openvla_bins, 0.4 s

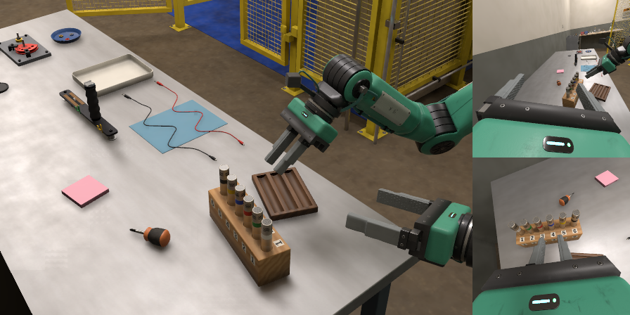R 78 10 1165, -62 76 17, -44 -53 73, 26. L 189 72 845, -84 -25 48, 53 -22 82, 110. Camera 874, -2 -80 -60

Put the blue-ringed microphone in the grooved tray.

124 133 129 128 128 128 60 128 128 128 128 128 128 255
